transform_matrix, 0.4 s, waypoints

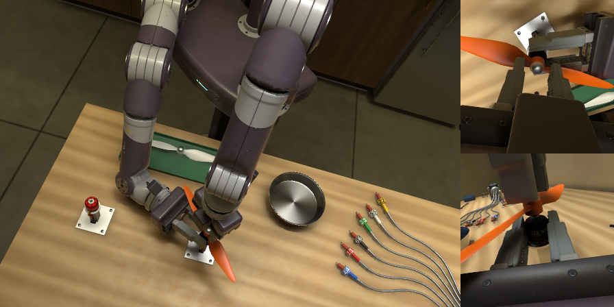R 330 364 935, -26 96 12, 96 27 0, 28. L 330 366 984, 0 0 -100, -1 -100 0, 32. Base. Camera 601 551 1795, -44 -32 -84, -79 59 18
right matrix: 0.034 0.964 -0.264 0.330 -0.117 0.266 0.957 0.364 0.993 -0.002 0.122 0.935; gripper: 0.028
left matrix: 1.000 -0.012 -0.001 0.330 -0.012 -1.000 0.000 0.366 -0.001 0.000 -1.000 0.984; gripper: 0.032
base: 0.000 0.000 0.000

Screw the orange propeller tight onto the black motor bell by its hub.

right matrix: 0.039 0.964 -0.263 0.330 -0.114 0.266 0.957 0.364 0.993 -0.007 0.121 0.935; gripper: 0.018
left matrix: 0.630 0.777 0.001 0.330 0.777 -0.630 0.001 0.366 0.002 0.000 -1.000 0.983
